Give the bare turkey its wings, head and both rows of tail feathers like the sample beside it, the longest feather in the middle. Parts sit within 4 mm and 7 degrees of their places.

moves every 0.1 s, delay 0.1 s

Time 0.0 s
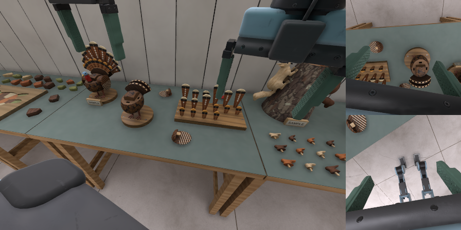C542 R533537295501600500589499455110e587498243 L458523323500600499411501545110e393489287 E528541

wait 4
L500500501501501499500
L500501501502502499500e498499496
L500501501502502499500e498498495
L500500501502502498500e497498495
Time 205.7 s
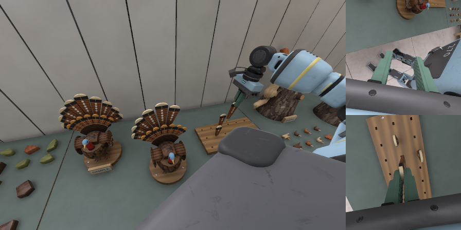C542 R564593369480598494472500596005e620552311 L410545234554570548584450478038e380556149 E460542

R454481476497499509500
R453481479497500510500e494499508
R457483482497500509500 Le500498499
R462485486498500508500
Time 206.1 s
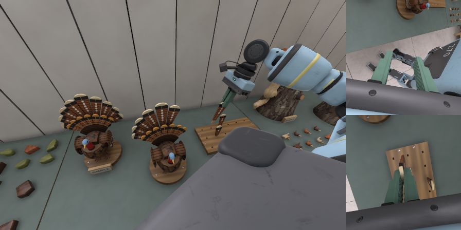C542 R547586360469595490471500596005e619551313 L410545234554570548584450478038e380556149 E460542

R469487490499500507500
R477492493499500505500
R481493495499500504500
R480493495498500504500
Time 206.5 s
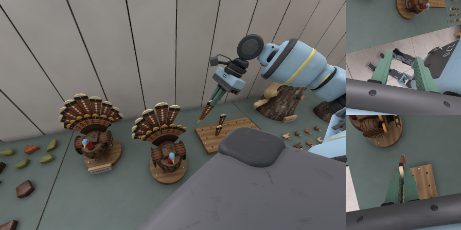C542 R533580354460591488471500596005e616548317 L411545234554569548584450478038e380555148 E460542

R473492493498500505500
R464492491498500506500
R461496490499500506500
R464503491499500506500
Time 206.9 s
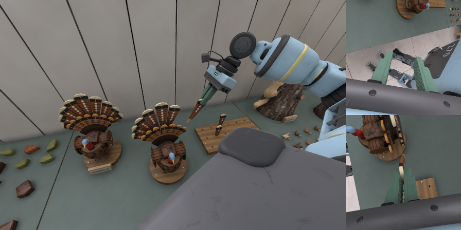C542 R522577351454588485471501596005e612546321 L411545234554570548584450478038e380555148 E460542

R473508493
R484511496
R492509498500500501500
R496506499
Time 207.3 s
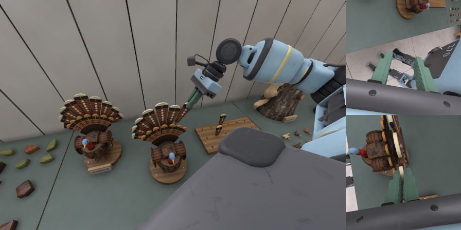C542 R510580348450585484471500596005e608545325 L411545234554570548584450478038e380555148 E460542

hold
hold
hold
R499502499
R498504499
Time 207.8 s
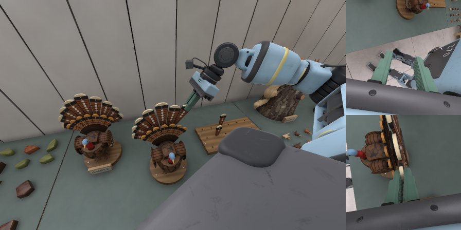C542 R509582348449585484471500596005e607545325 L411545234554569548584450478038e380555148 E460542

R497506499
R497506499
hold
hold
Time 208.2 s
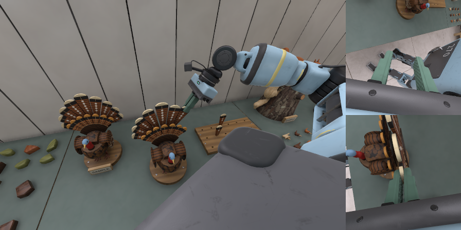C542 R508584347449585484471500596005e607545325 L411545234554569548584450478038e380555148 E460542

R500500500
hold
R499501500
R497504499
R495508499
R495508499
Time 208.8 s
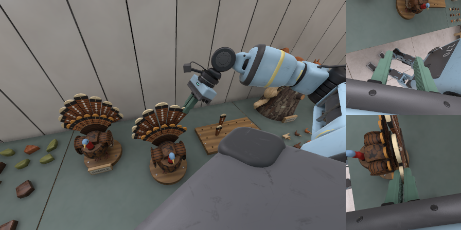C542 R507585347449585484471500596005e606545326 L411545234554569548584450478038e380555148 E460542

R497506499500500500512
hold
hold
R500500500
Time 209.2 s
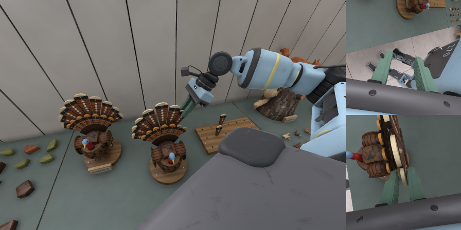C542 R506587346449585484471500596017e606545326 L411545234554569548584450478038e380555148 E460542

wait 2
R503495501
R507490502
R511488504500500499500
R516490507500500498506
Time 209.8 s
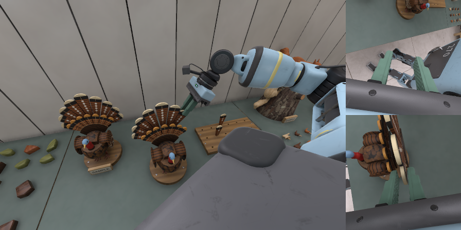C542 R508585347449585484471500596017e607545325 L411545234554569548584450478038e380555148 E460542

R526499514501500495500
R535509520503500491508
R541518524503500489500
R544523526503500488500
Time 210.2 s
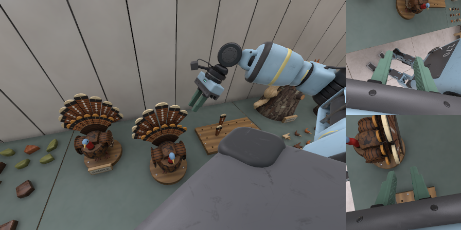C542 R518585353455588486471500596026e610546323 L411545234554569548584450478038e380555148 E460542

R544527527504500487500
R543527527504500487500
R544527527504500487500
R543527527504500487500
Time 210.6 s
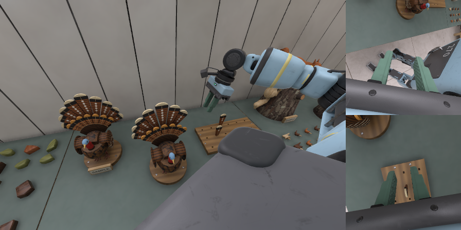C542 R536595365472596491471500596026e612547321 L411545234554569548584450478038e380555148 E460542

R542528527504500488500
R541528526503500488500
R537527523503500489500
R530526519503500491500
